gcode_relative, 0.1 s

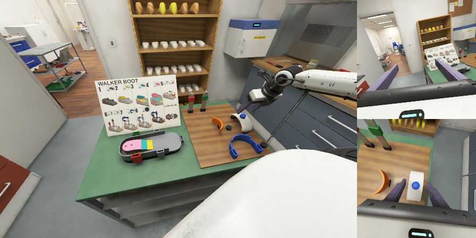R 358 -651 119, 38 -16 -91, -40 -92 0, 72. L 364 393 360, 85 -52 -7, -52 -85 -6, 128. Base. Head -35 42. Camera 139 -48 525, 61 -42 -67, -57 -82 0

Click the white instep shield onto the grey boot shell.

T1 G91 G1 X-0.5 Y0.1 Z-3.5
